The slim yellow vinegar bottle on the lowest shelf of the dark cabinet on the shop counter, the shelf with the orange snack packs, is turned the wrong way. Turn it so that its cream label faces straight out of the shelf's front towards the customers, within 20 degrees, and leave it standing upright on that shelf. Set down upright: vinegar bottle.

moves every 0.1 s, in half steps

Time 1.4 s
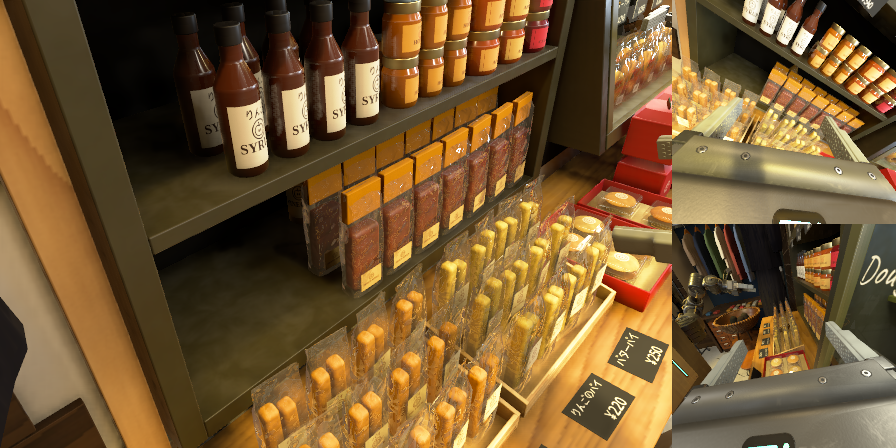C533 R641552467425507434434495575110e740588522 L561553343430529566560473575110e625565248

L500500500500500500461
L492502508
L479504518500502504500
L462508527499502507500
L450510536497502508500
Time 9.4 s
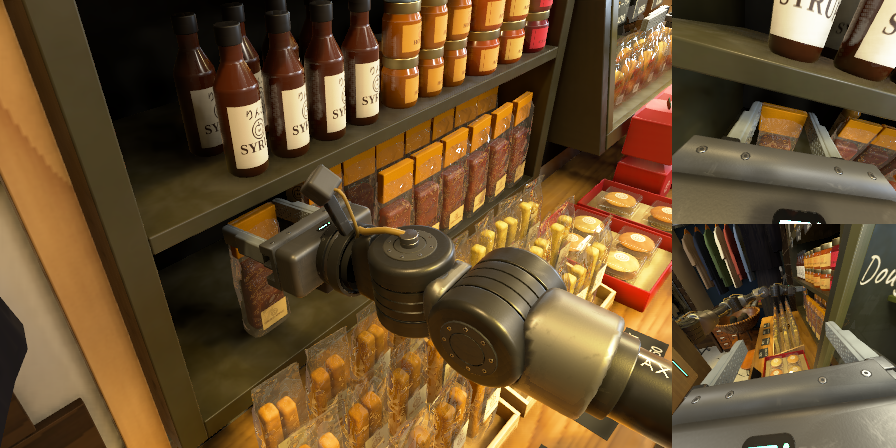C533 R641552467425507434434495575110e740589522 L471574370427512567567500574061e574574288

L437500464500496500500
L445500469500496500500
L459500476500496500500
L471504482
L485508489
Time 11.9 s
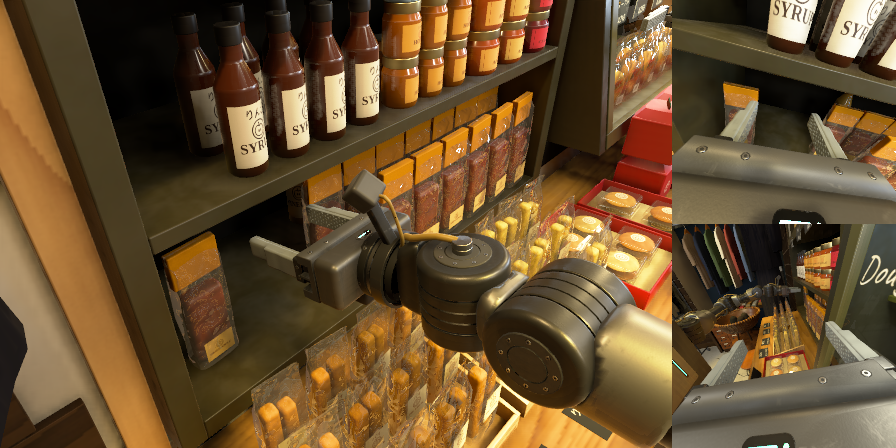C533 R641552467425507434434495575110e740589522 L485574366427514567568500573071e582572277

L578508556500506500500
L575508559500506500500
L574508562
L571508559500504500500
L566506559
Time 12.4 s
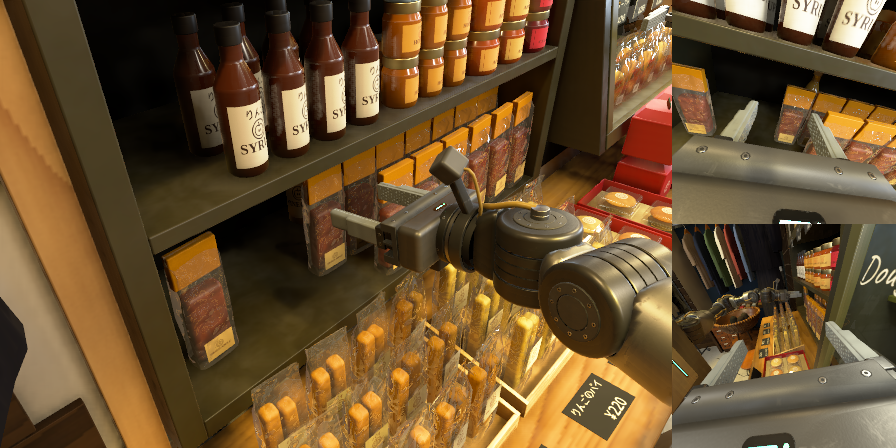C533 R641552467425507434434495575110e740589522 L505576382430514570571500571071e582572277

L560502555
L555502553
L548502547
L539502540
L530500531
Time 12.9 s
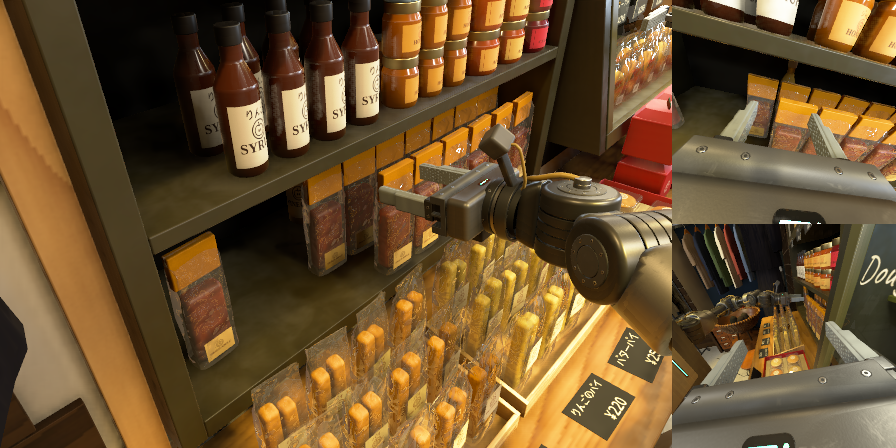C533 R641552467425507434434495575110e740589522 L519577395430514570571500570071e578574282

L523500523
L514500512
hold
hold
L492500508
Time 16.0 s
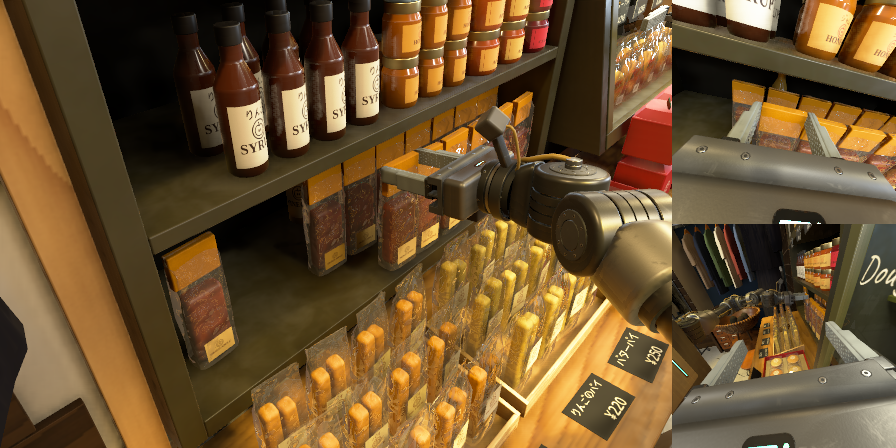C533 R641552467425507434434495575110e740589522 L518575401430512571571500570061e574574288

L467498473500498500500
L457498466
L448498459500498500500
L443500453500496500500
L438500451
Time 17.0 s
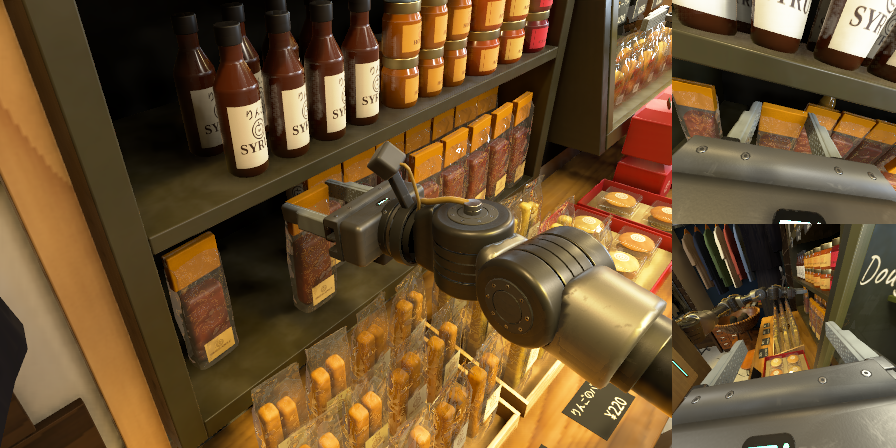C533 R640552467425507434434495575110e740589522 L486575381427513567567500574061e576574285

L436498477501496502500
L444500480501496502500
L457502486500496500500
L469504489500496500500
L484508494
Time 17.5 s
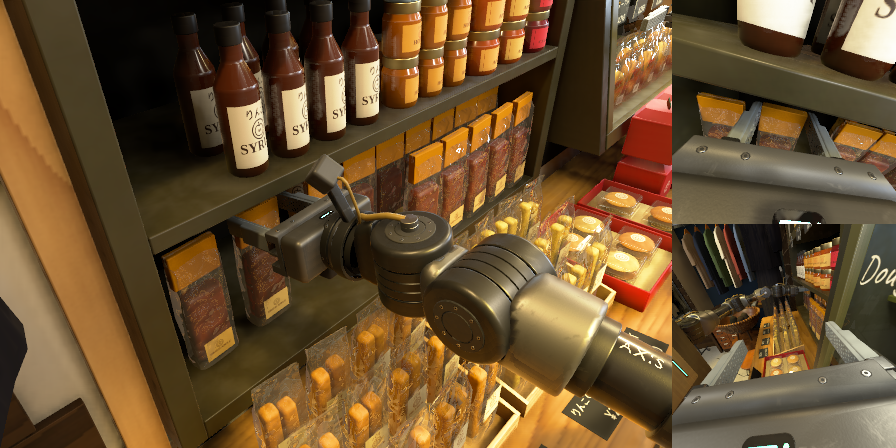C533 R640552467425507434434495575110e740589522 L473575376425512565565500576061e573576291

L495512498
L499512498
L500510500500500500510
hold
hold
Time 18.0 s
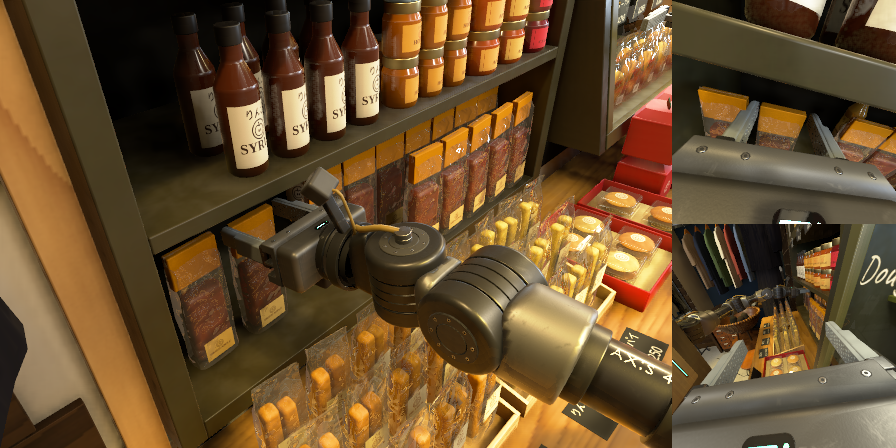C533 R640552467425507434434495575110e740589522 L472578376424512564565500576071e573576291

hold
hold
L502490499
L502478499
L508474492499500498500
L518476486
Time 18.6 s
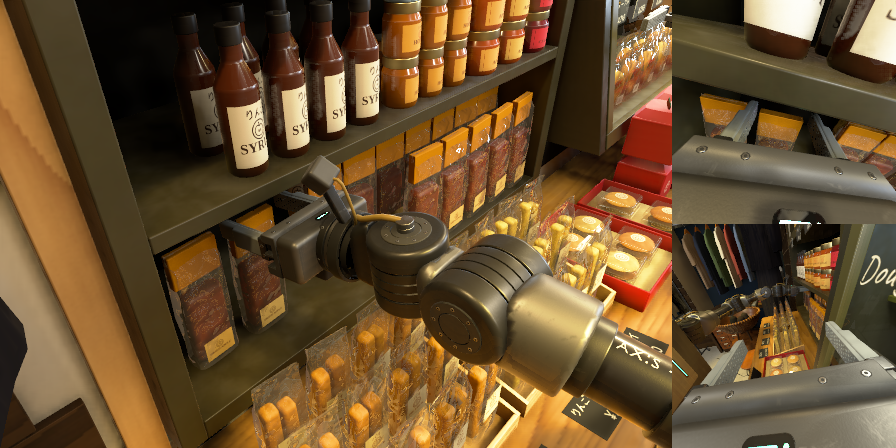C533 R640552467425507434434495575110e740589522 L473575376425513564565500576071e573575291

L537484480497500499500
L554494484497502499500
L561502511499506498500
L565508546503510501500
L564514568503510501500
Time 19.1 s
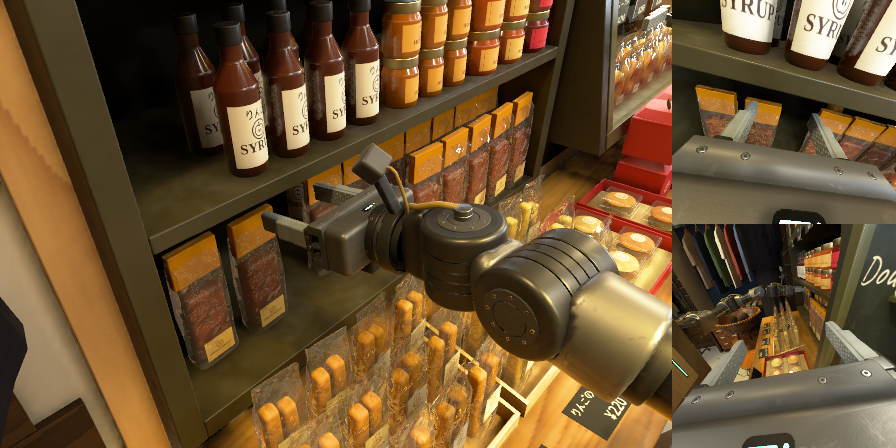C533 R641552467425507434434495575110e740589522 L486573377427513567568500574071e577574283

L558516575501508502500
L546514576501506502500e481504526
L531512572500504500500e477502538
L519508559
L511508545500502500500
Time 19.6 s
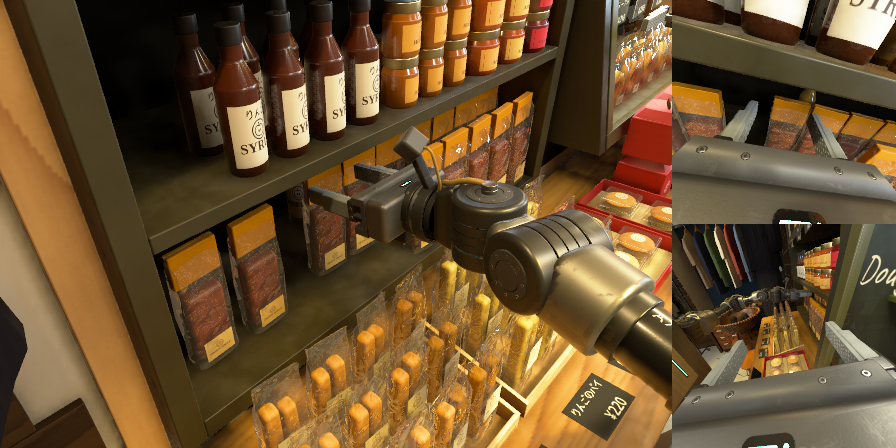C533 R641553467425507434434495575110e740589522 L497577396430512570571500571071e573575290

L504502524
hold
hold
hold
hold
L494502507
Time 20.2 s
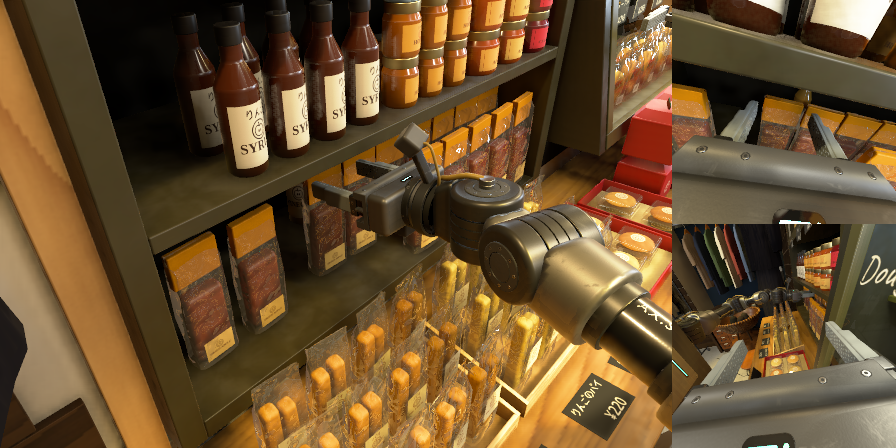C533 R641552467425507434434495575110e740589522 L497577399430512571571500570071e572576292

L488502514
L486502517501500502500
L487502514
L488502512
L489500511
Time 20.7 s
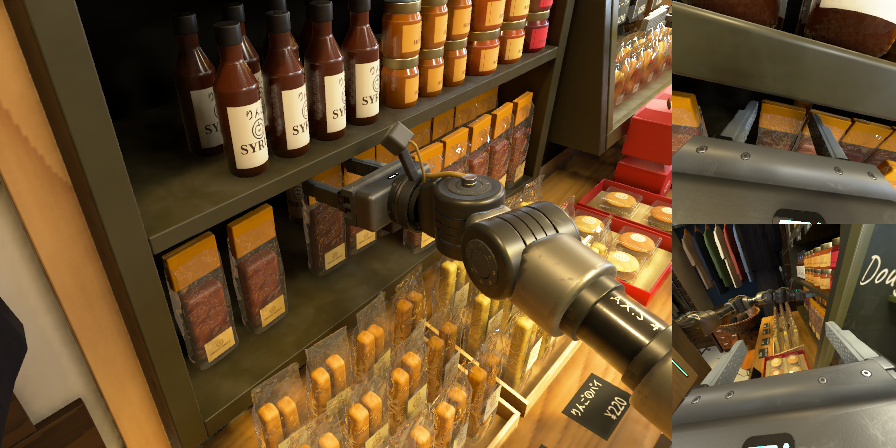C533 R641552467425507434434495575110e740589522 L494578403430511571571500570071e570577296

L492500508
L493500505
L497500503503500501500
hold
L500502500500500500500
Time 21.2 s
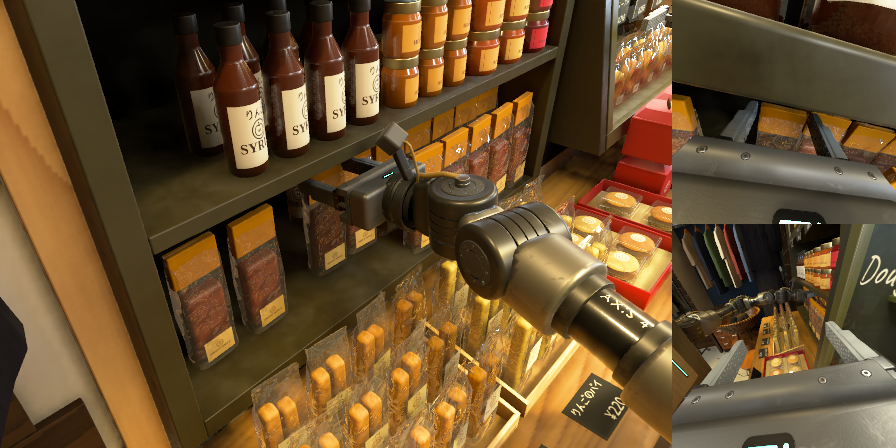C533 R641552467425507434434495575110e740589522 L492578404430510571571500570071e569578298

L500500500500500500460
L500500500500500500460
L500500500500500500460
L500498500500500500460
L500498500500500500490
L500492500500500500490
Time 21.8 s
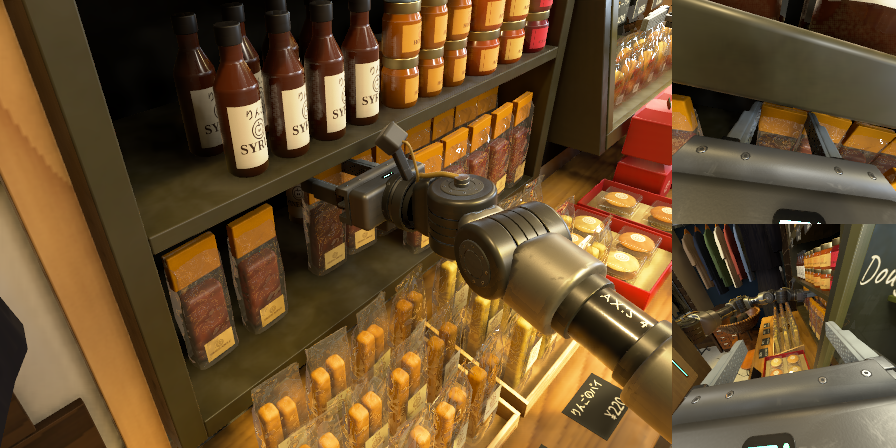C533 R641552467425507434434495575110e740589522 L492578404430510571571500570061e569577298

L502486499500500500490
L505484496
L508486492
L509490492
L511496491
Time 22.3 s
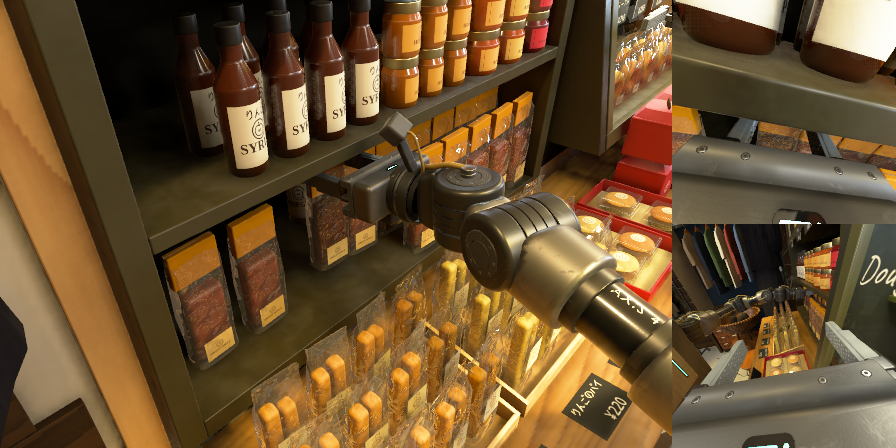C533 R641552467425507434434495575110e740589522 L494575403430510571571500570061e570576297

L508498492
hold
hold
hold
L502500488
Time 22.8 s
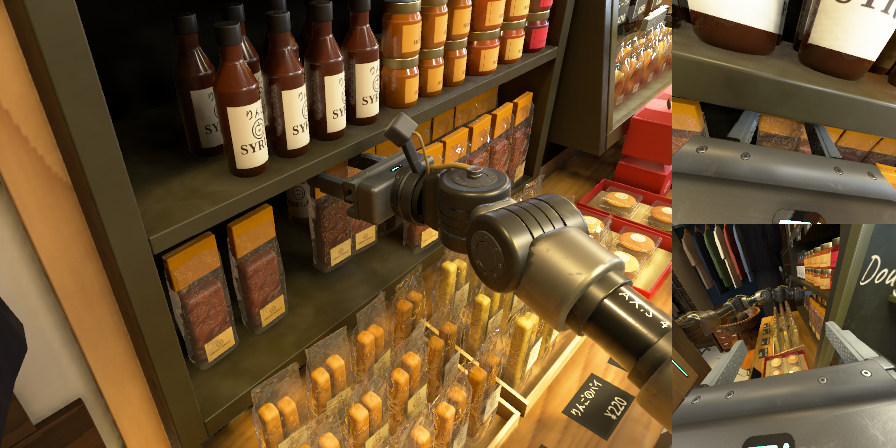C533 R640552467425507434434495575110e740589522 L495575402430510571571500570061e570576295

L503500472
L503498457500498500500
L505498446
L506500439500498500500
L503500431500498500500
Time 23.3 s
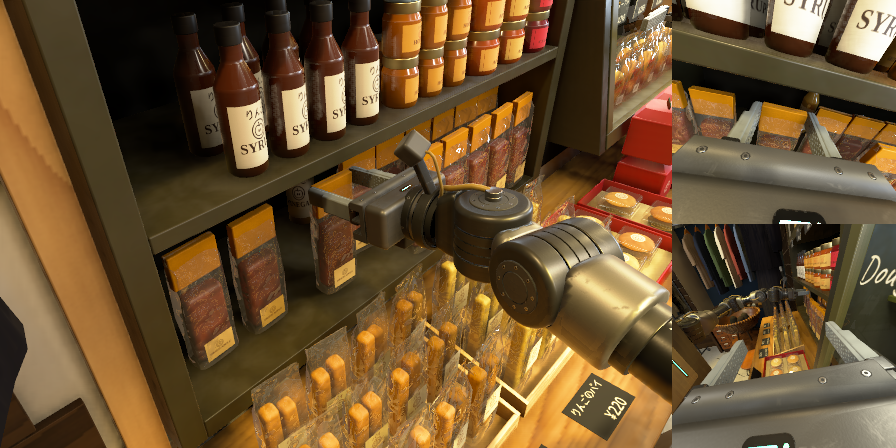C533 R641552467425507434434495575110e740589522 L496575388429511570570500571061e575575286

L489498429500496500500
L473498431
L455500435500496500500
L445502437500496500500
L443500437500494500500
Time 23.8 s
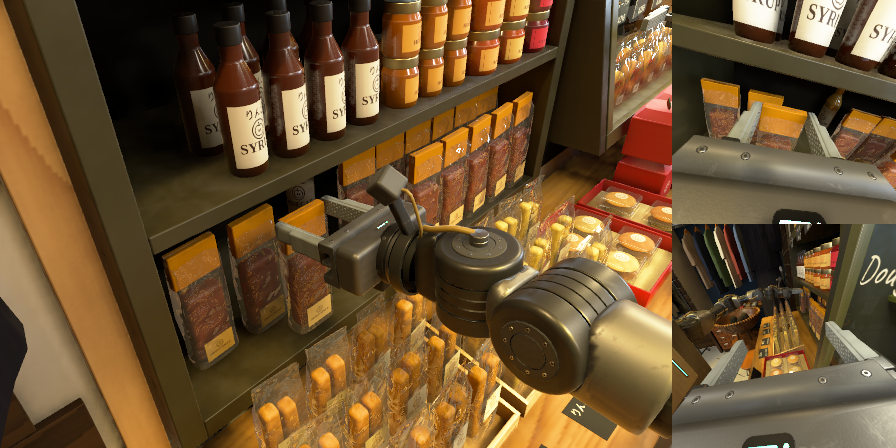C533 R640552467425507434434495575110e740589522 L486575370427511567568500573061e581573278

L444498439
L443498444500496500500
L447500451500496500500
L451500458
L456500464
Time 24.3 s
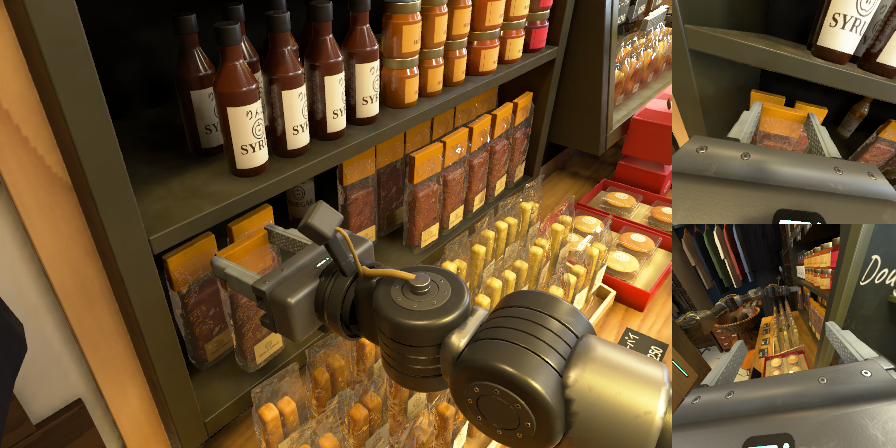C533 R640552467425507434434495575110e740589522 L472575356425511565566500575061e579573280

L464502472500498500500
L474504479
L486508488
L497512497501498502500
L500512500
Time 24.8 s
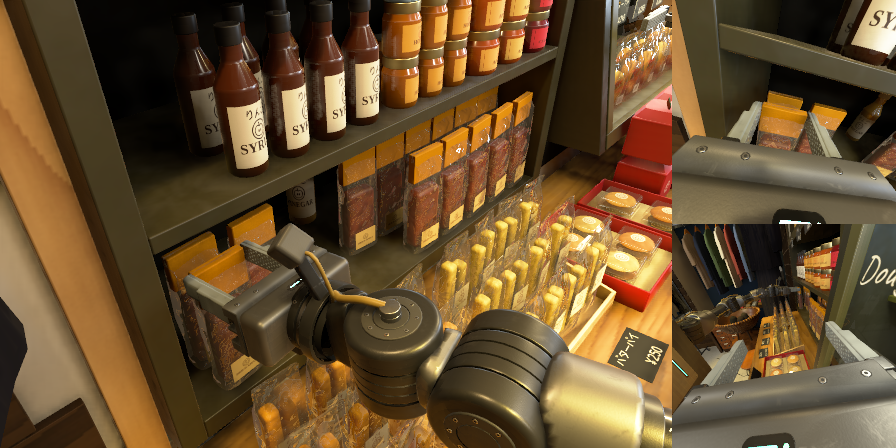C533 R641552467425507434434495575110e740589522 L467577353424510564565500576061e578574283

L500510500500500500510
hold
hold
hold
hold
L502490499
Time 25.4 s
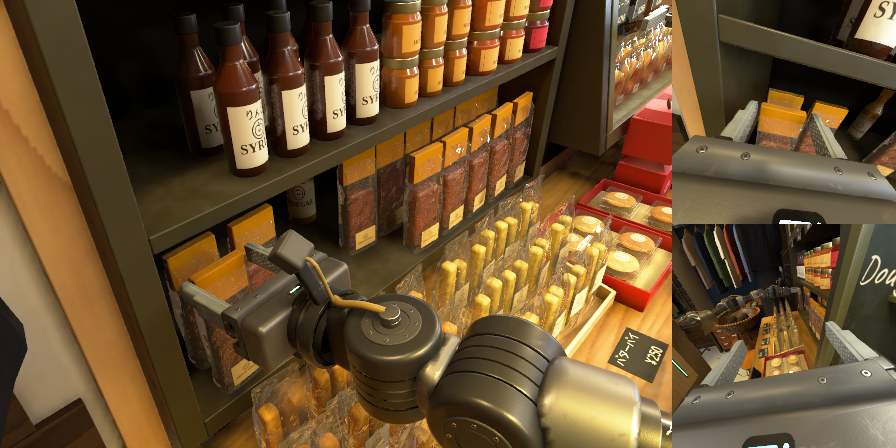C533 R641552467425507434434495575110e740589522 L467578353424510565565500576071e578575283

L502478499
L507474495
L513478490497500499500
L524484481
L534490477497500497500
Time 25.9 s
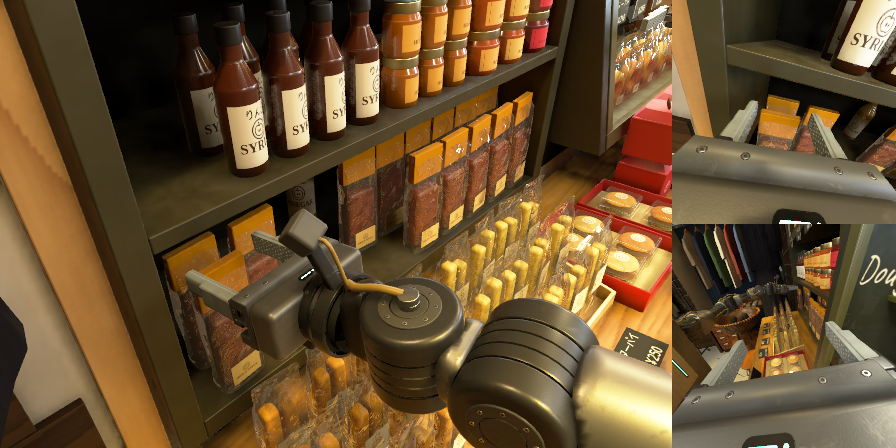C533 R640552467425507434434495575110e740589522 L471573350424512564565500576071e580573280

L545496494499502498500
L552500519499504498500
L555504546500506500500
L553504562501508502500
L549508575500510500500
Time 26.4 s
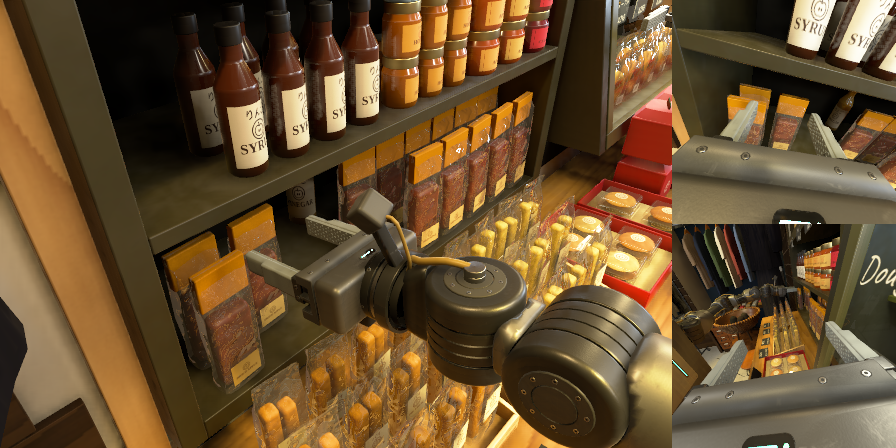C533 R641552467425507434434495575110e740589522 L484573359427512568568500573071e585571274

L543508581500512500500
L541508585500512500500
L539508586503512501500
L539508586503512501500
L536508585500514500500
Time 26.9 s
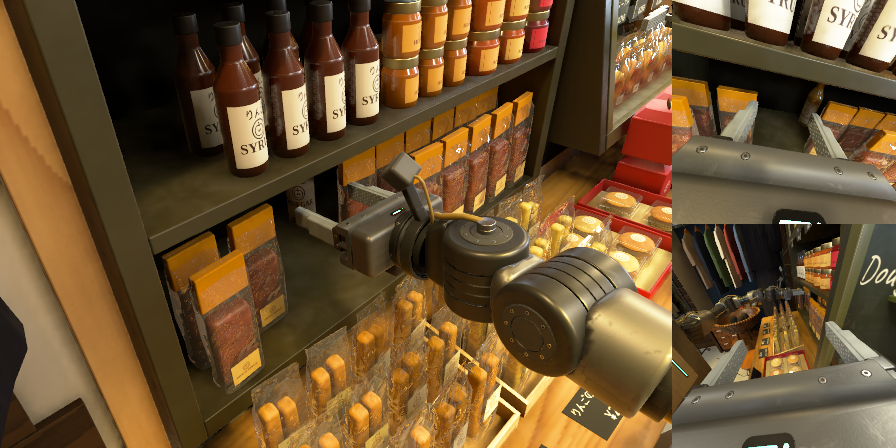C533 R641552467425507434434495575110e740589522 L495575382435511575576500565071e580574280

Re500502500 L533506582500514500500e476504534
L531504578501512502500
L528502571501510502500
L527506564500510500500
L527504558
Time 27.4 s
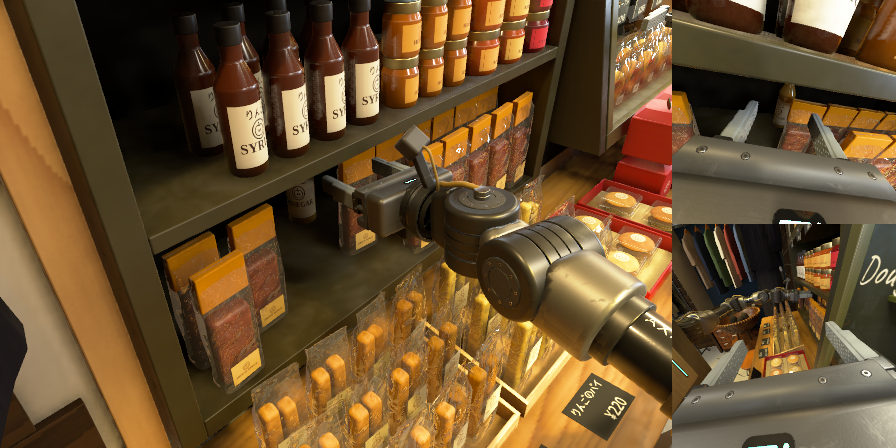C533 R640552467425507434434495575110e740589522 L502577402443511582582500557071e573575289

L526502550
L522500541
L516500528
L511500515
hold
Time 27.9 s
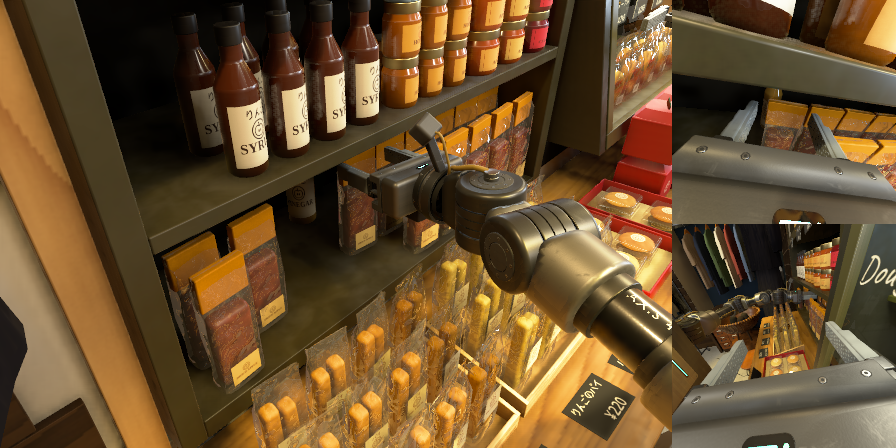C533 R641552467425507434434495575110e740589522 L507577410443511582582500557071e570577295

hold
hold
L501500508
L502502519503502501500
L500502522
L496504517503500501500
